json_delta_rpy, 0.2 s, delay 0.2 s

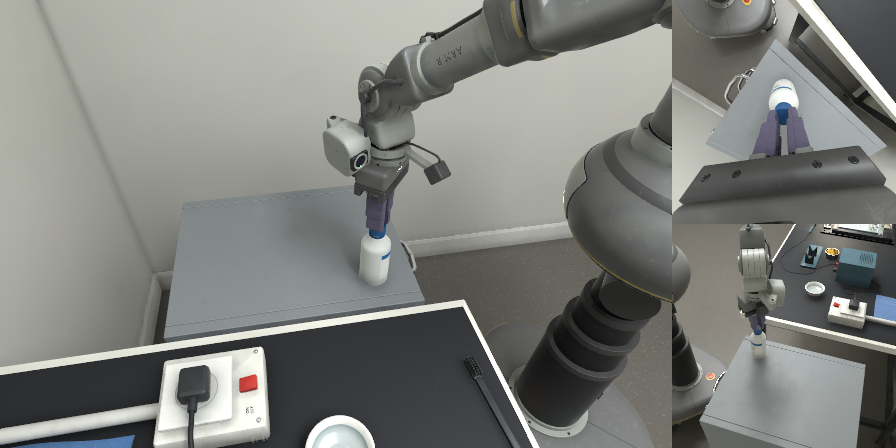R 402 275 84, 0 0 -100, -10 100 0, 14. Camera 160 749 542, 42 -61 -67, -82 -57 1

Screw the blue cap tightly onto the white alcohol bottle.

{"arm": {"position": {"x": -10.5, "y": -6.8, "z": 37.7}, "grip": 0.66}}
